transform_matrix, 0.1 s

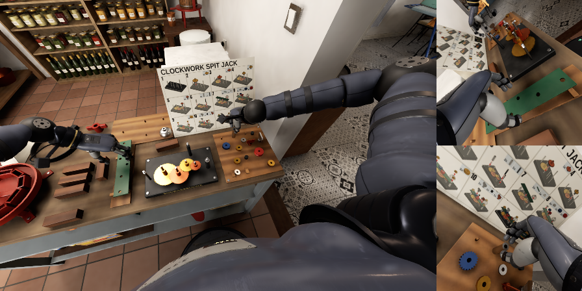R 537 -221 893, 4 -1 -100, 100 -4 4, 22, tips 15 29 125, 23 65 125, 6 65 125, -10 41 66, -21 39 59. L 515 273 890, 0 -3 -100, 1 100 -3, 62, tips 15 -8 124, 24 -85 125, 7 -85 126, -10 -40 66, -21 -39 60. Base. Camera 120 -20 1403, 55 -16 -82, -28 -96 0
right matrix: 0.044 0.998 0.039 0.537 0.999 -0.044 -0.007 -0.221 -0.005 0.039 -0.999 0.893; gripper: 0.022; thumb: 0.015 0.029 0.125; index: 0.023 0.065 0.125; middle: 0.006 0.065 0.125; ring: -0.010 0.041 0.066; little: -0.021 0.039 0.059
left matrix: -1.000 0.012 0.001 0.515 0.012 1.000 -0.026 0.273 -0.001 -0.026 -1.000 0.890; gripper: 0.062; thumb: 0.015 -0.008 0.124; index: 0.024 -0.085 0.125; middle: 0.007 -0.085 0.126; ring: -0.010 -0.040 0.066; little: -0.021 -0.039 0.060
base: 0.000 0.000 0.000

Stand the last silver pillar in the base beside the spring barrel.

right matrix: 0.045 0.998 0.039 0.537 0.999 -0.045 -0.006 -0.221 -0.004 0.039 -0.999 0.883; gripper: 0.012; thumb: 0.015 0.035 0.125; index: 0.023 0.061 0.126; middle: 0.006 0.060 0.125
left gripper: 0.061; thumb: 0.015 -0.009 0.124; index: 0.023 -0.085 0.126; ring: -0.010 -0.040 0.065; little: -0.021 -0.039 0.059
